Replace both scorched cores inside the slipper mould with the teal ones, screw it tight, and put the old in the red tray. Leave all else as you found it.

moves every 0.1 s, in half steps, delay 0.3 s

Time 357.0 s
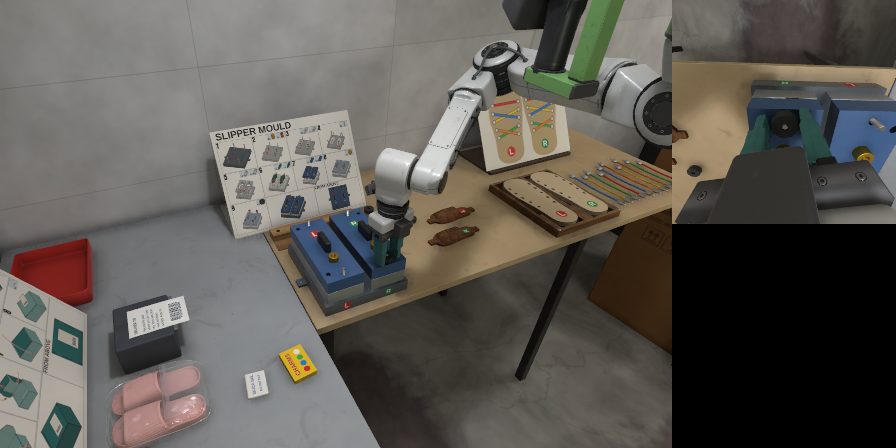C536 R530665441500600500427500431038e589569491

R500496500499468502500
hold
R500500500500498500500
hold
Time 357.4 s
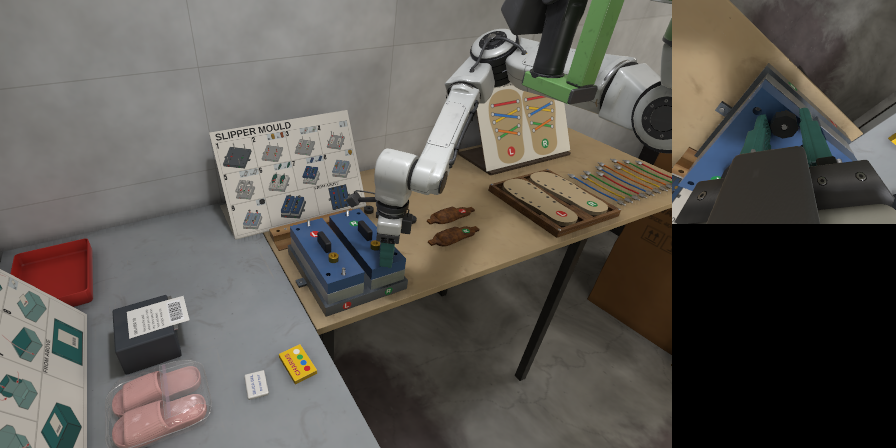C536 R530665441500600500483500401038e587564490

R500500500
hold
hold
R500500500500546500500e502508501
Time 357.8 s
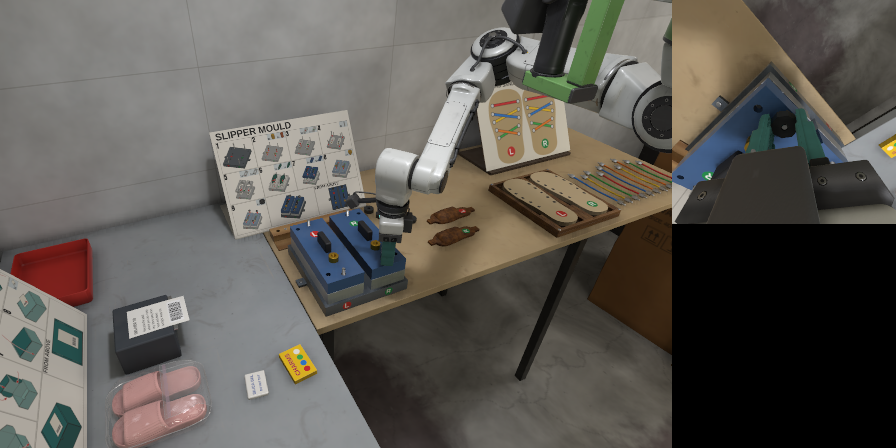C536 R530665441500600500489500401029e587564490

R500500500500592500500
R500500500500610500500
R500500500500610500500e511534504
R500500500500610500500
R500500500500610500500e513528505
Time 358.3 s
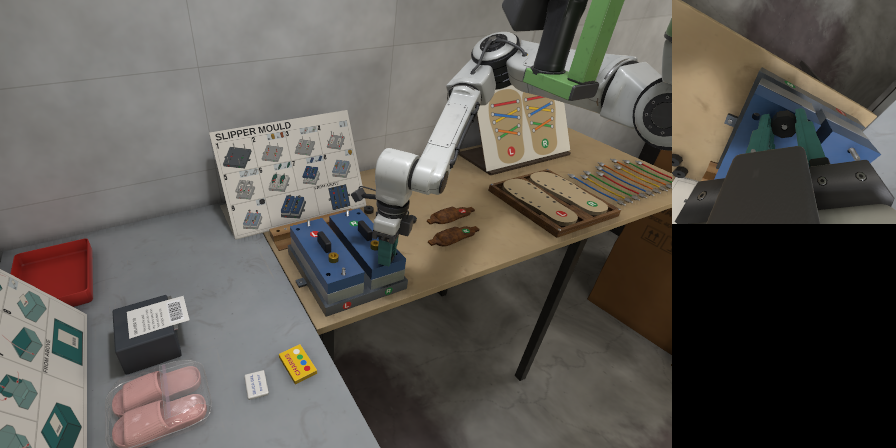C536 R530665441500600500448500415029e588566491

R500500500500610500500
R500500500500610500500
R500500500500610500500e515536502
R502500501500610500500
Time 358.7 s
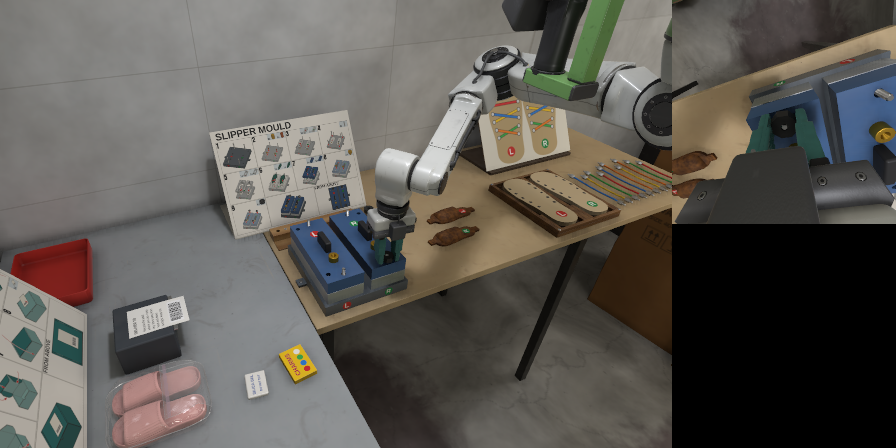C536 R530665440500600500402500480029e591573492

R502500501500610500500e516536500
R502500501500610500500
R502500501500610500500e515538498
R502500501500610500500
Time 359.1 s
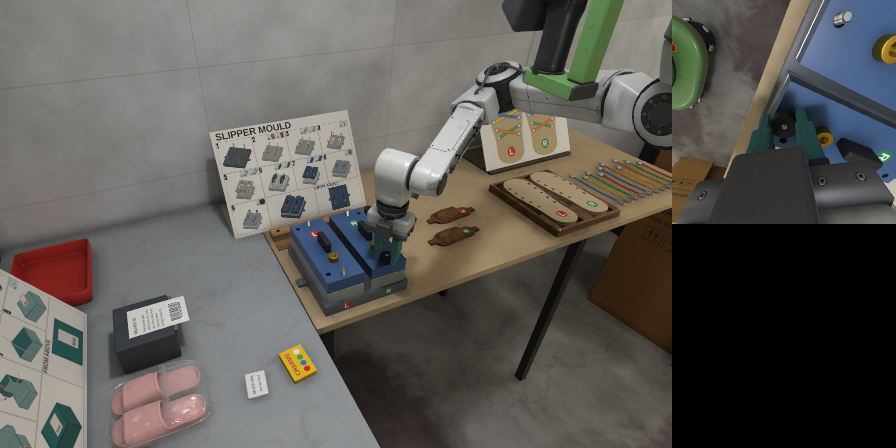C536 R530665440500600500419500558029e594581492

R502500501500610500500e517544494
R503500499500606500500
R503500499500586500500e513532494
R503500499500560500500
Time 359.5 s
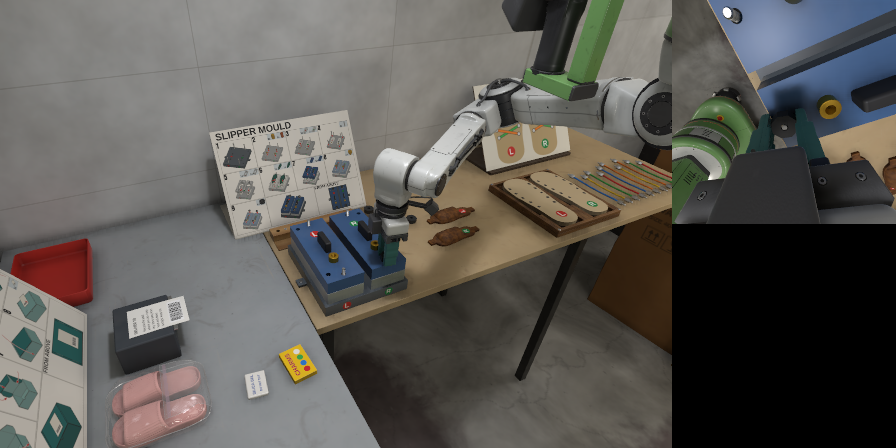C536 R530665441500600500487500599029e597590492

R503500499500532500500
R503500499500512500500
hold
hold
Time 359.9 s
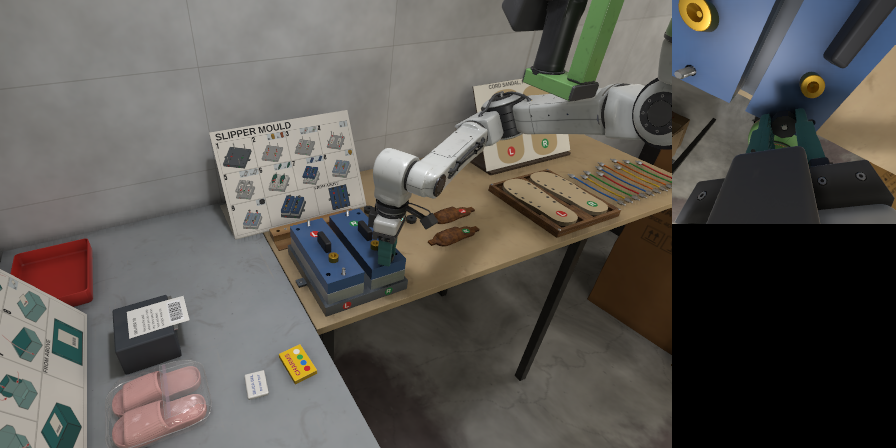C536 R530665441500600500539500592029e600597490

R503500499500518500500
R503500499500534500500
R503500499500542500500e505514496
R503500499500540500500
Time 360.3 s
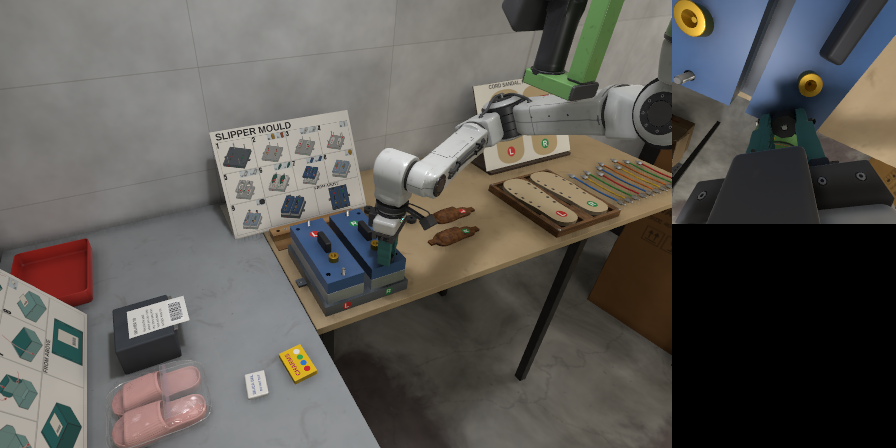C536 R530665441500600500545500589029e600598490

R503500499500526500500
hold
hold
R500500500500500500500
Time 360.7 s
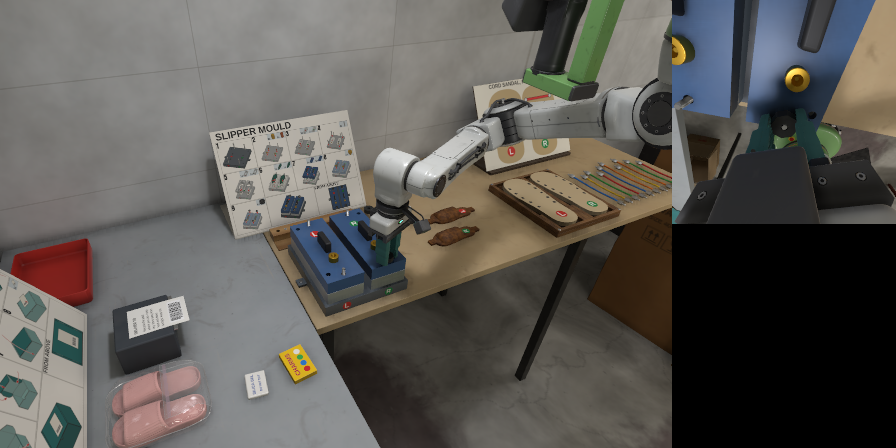C536 R530665441500600500567500574029e601601489

hold
hold
hold
R500500500500500500511
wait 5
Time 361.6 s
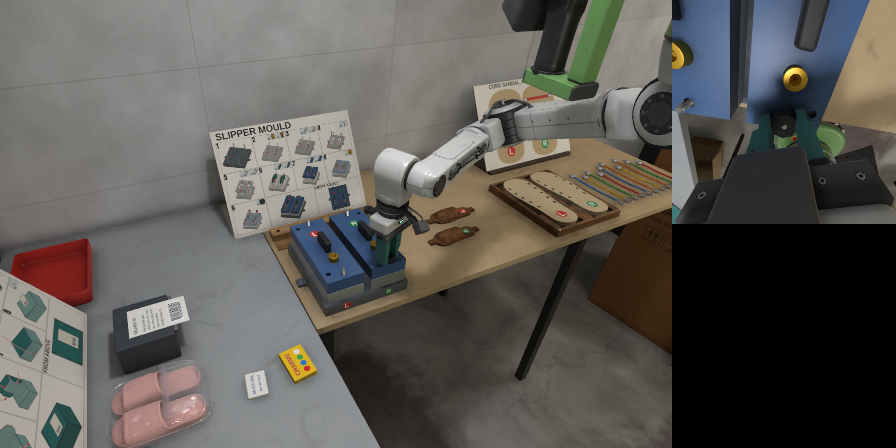C536 R530665441500600500568500573029e601601489

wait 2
R502476501500502500500
R504456505
R510458529500498500500
R521472559500496500500
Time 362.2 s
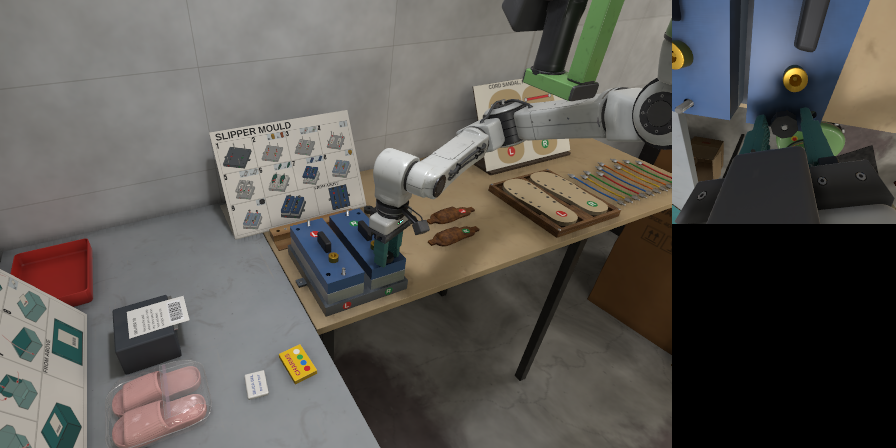C536 R530665441500600500568500573040e601601489

R534484592500494500500e566474537
R542494613500492500500e580472538
R546498623500492500500e586474532
R546498623500492500500e582476526
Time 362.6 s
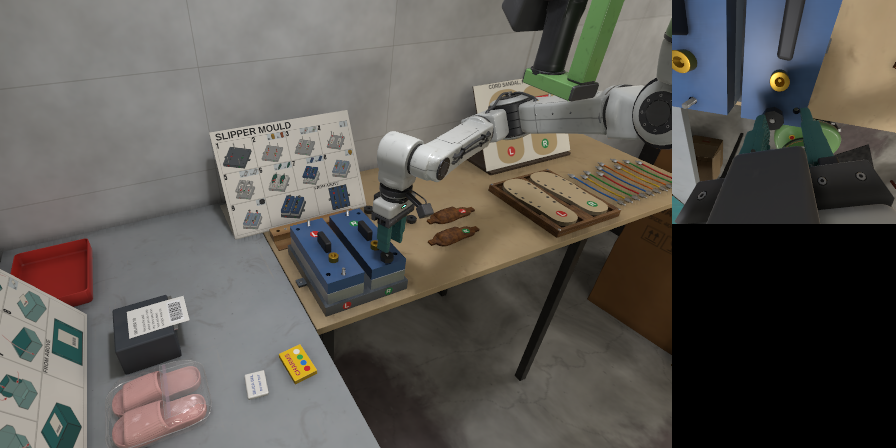C536 R533657447500600500568500574040e606597492

R546502623501492498500e575478519
R545506624501492498500e568478515
R544514622500492500500
R543528619500492500500
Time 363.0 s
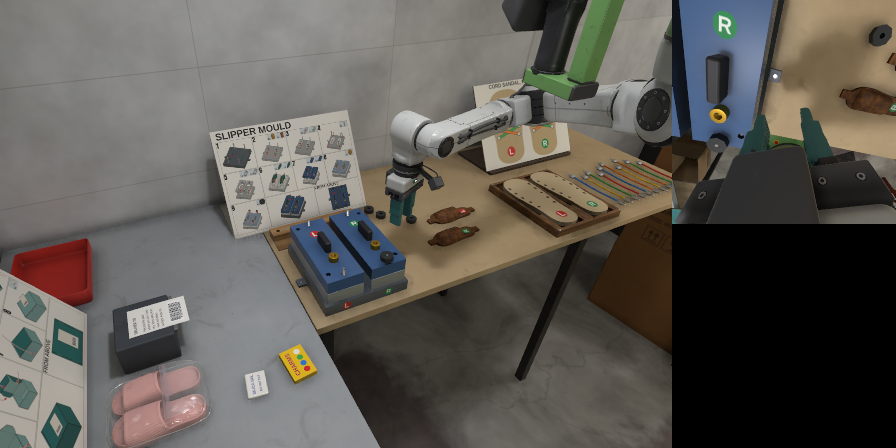C536 R542656472500600500563500578040e624592499

R539550607500492500500
R535568590500492500500
R521574559502492501500e507524492
R511568528
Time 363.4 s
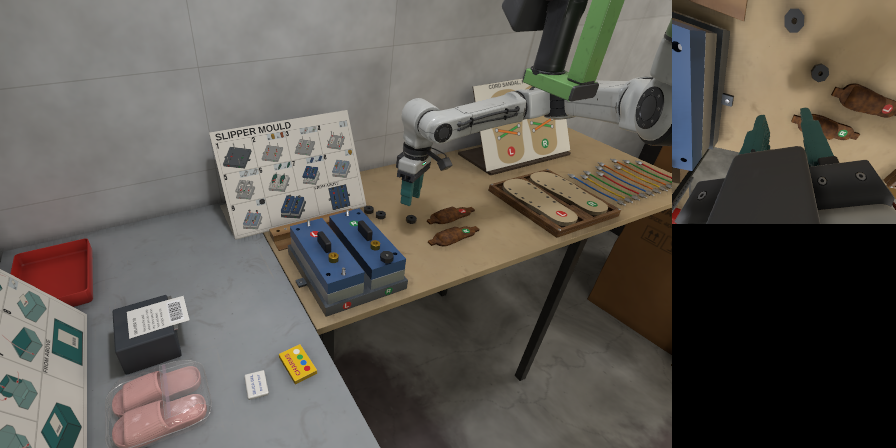C536 R552660498500600499558500581040e637589501

R502540508503498499500
hold
hold
hold
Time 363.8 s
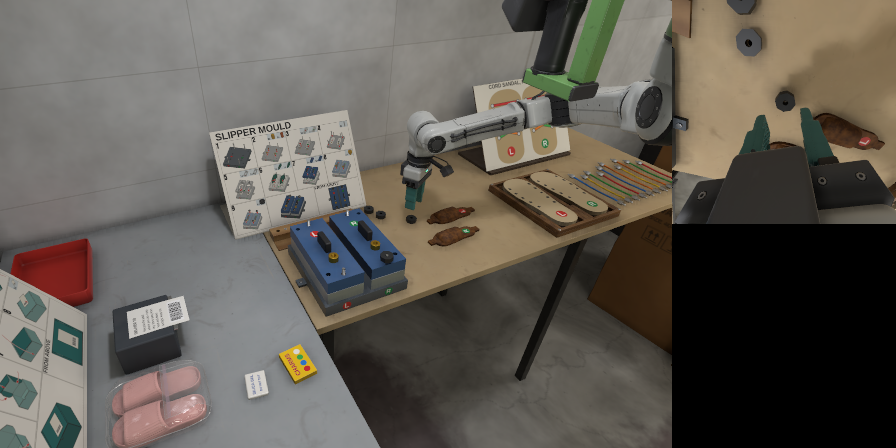C536 R558675512500600499554501584040e640594500

hold
R500516500
R501532498
R501540498
